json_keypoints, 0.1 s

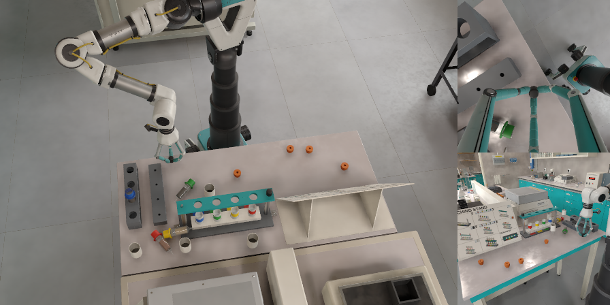R 272 -374 35, 0 0 -100, -22 97 0, 15, tips 0 -15 198, 13 7 199, -10 6 199. Base. Camera 1296 -630 1624, -50 25 -83, 44 90 1
{"arm": {"points": [271.6, -373.4, 155.3, 275.8, -391.0, 35.4, 268.0, -356.8, 35.2], "thumb": [0.0, -14.7, 198.0], "index": [13.1, 7.1, 198.5], "middle": [-10.5, 6.1, 198.6]}, "base": [0.0, 0.0, 0.000]}

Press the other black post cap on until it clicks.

{"arm": {"points": [315.2, -381.0, 193.0, 316.4, -393.4, 73.2, 314.4, -373.0, 72.8], "thumb": [0.0, 2.9, 191.9], "index": [-10.9, -6.9, 188.2], "middle": [12.5, -6.8, 187.6]}}
